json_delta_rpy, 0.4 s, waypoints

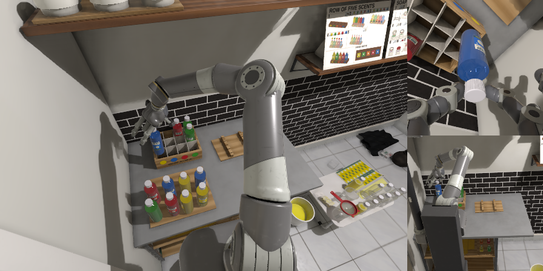R 702 242 331, 21 30 -93, -65 76 9, 24, tips 0 -25 175, 30 95 176, 0 22 177, -30 95 176. Base. Camera 16 139 1027, 63 -15 -76, -23 -97 0

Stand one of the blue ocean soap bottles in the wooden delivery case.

{"arm": {"position": {"x": 128.8, "y": -55.6, "z": 6.1}, "rotation": {"roll": -0.1, "pitch": -0.3, "yaw": 7.3}, "grip": 0.06, "thumb": {"thumb_x": 0.0, "thumb_y": 23.5, "thumb_z": -9.7}, "index": {"index_x": 0.0, "index_y": -0.3, "index_z": 0.2}, "middle": {"middle_x": 0.0, "middle_y": -34.9, "middle_z": -16.9}, "ring": {"ring_x": 0.0, "ring_y": -0.2, "ring_z": 0.1}}, "base": {"forward": 0.2, "left": 0.0, "turn_left": 0.0}}
